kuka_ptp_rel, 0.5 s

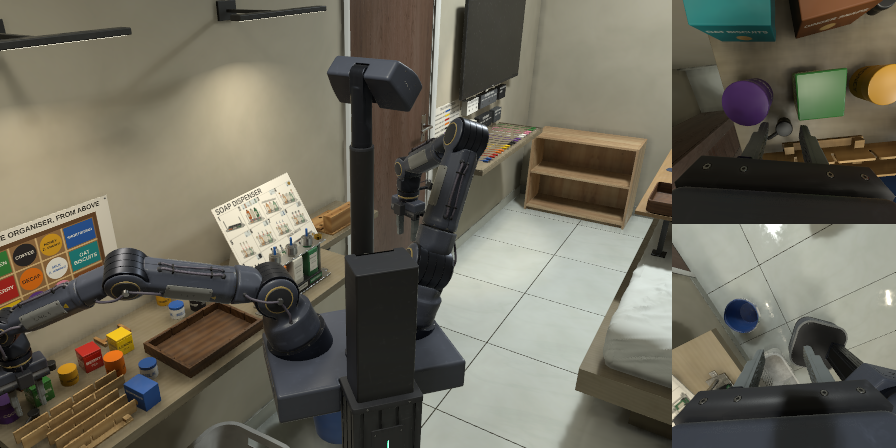R joints 8 13 5 108 -25 60 80, 401 -278 198, -1 0 -100, -94 -34 1, 55. L joints 98 51 26 46 -25 67 -50, 85 800 40, -1 0 -100, 47 -88 0, 43. Torso joints 580. Base. Camera -1138 338 982, 88 -22 -41, -25 -97 -2

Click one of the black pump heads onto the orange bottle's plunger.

L: PTP_REL {A1 -0.27, A2 1.87, A3 -0.50, A4 -0.01, A5 -0.27, A6 -1.91, A7 -0.68}
L: GRIP(3.4)
